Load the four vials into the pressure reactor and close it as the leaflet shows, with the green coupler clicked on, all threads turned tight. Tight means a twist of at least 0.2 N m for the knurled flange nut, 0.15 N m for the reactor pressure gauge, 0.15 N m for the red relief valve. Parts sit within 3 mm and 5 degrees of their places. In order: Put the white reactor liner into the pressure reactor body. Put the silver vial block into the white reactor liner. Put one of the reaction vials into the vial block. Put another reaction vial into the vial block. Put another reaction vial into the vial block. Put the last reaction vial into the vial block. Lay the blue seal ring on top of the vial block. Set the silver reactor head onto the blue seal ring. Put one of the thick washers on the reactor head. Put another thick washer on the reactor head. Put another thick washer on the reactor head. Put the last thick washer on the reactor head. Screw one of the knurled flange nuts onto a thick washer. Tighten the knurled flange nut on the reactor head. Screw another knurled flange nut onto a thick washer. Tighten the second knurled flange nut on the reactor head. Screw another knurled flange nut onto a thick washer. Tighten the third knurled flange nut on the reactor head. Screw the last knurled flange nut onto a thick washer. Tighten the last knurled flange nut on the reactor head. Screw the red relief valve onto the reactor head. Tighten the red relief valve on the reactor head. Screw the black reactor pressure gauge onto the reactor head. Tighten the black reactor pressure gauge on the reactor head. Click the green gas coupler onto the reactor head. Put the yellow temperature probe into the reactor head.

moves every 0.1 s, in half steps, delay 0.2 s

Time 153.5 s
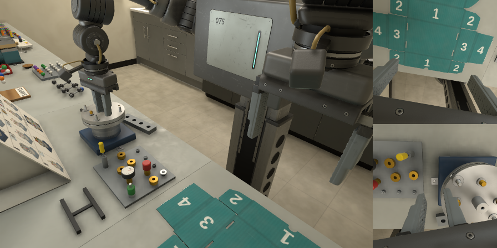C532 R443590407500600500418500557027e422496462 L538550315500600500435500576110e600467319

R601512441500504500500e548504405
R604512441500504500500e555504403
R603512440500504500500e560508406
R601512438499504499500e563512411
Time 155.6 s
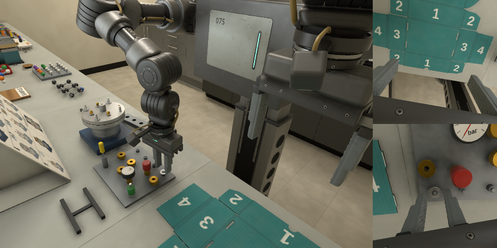C532 R487621381500600500421500562027e446520415 L538550314500600500435500576110e600467319

R500508500
hold
R501500501500500500472
hold
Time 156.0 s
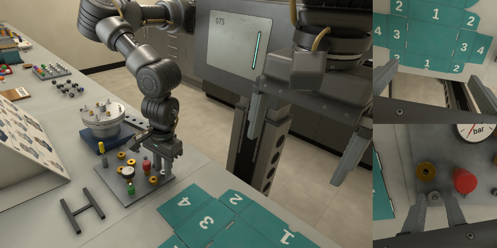C532 R487624381500600500421500562027e447522414 L538551314500600500435500576110e600467319

hold
hold
hold
hold
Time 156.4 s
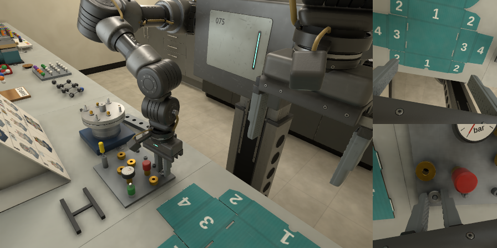C532 R487624381500600500421500562019e447522414 L538550314500600500435500576110e600467319

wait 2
R499482501
R497460503
R488432513
R477414528
R459408547
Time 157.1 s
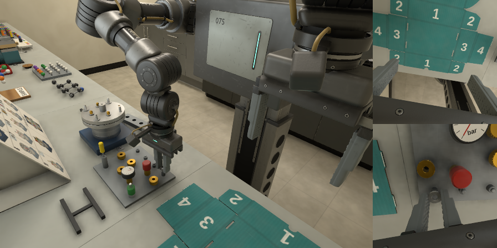C532 R486617382500600500421500562019e446517416 L538551314500600500435500576110e600467319

R446420564
R436436577500502500500e444442590
R431448583e444450598
R427458587e446460605
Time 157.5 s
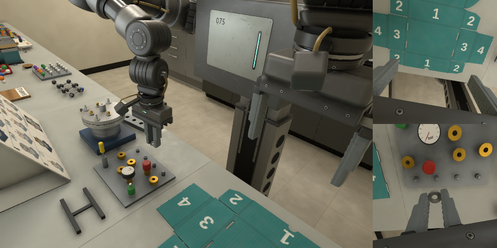C532 R478602391500600500421500562019e439506426 L538551314500600500435500576110e600467319

R425464589e447470612
R425470589501502499500e452480616
R424474590e458484622
R425482589
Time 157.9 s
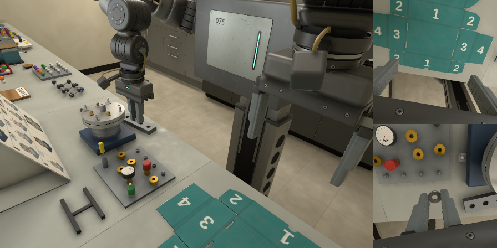C532 R461593411500600499422500563019e425497453 L538551314500600500435500576110e600467319

R429490585
R448506561
R470518535501502501500
R488518516
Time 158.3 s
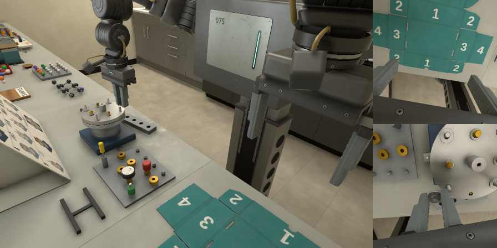C532 R448591427501600499423501563019e419497476 L538550315500600500435500576110e600467319

hold
hold
R501498499
hold
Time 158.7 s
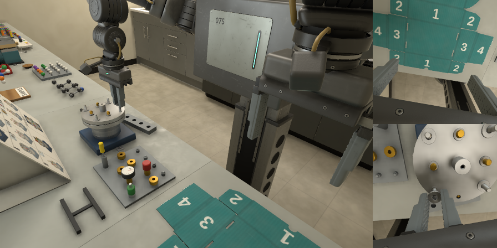C532 R446593429500600500423500564019e418499477 L538551314500600500435500576110e600467319

hold
hold
hold
hold
